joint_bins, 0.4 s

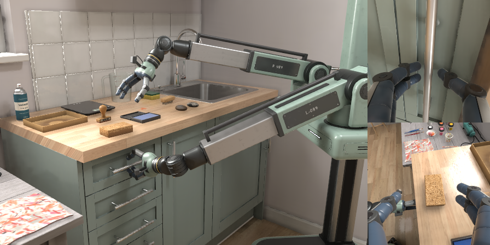R joints -6 101 223 23 -64 55, 811 -4 288, 54 41 -73, 61 -80 0, 96, tips 0 -57 145, 12 56 147, -12 56 147. L joints 4 67 229 92 -47 72, 812 41 33, 68 -69 -24, 17 -17 97, 27, tips 0 24 146, 12 -21 146, -12 -21 146. Torso joints 599. Camera 714 1321 566, -8 -96 -28, -100 8 0

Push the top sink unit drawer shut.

128 128 128 128 128 128 195 128 128 128 128 128 128 128 128 128 138 129 106 122 119 130 59 128 129 128 128 125 128 128 125 128 128
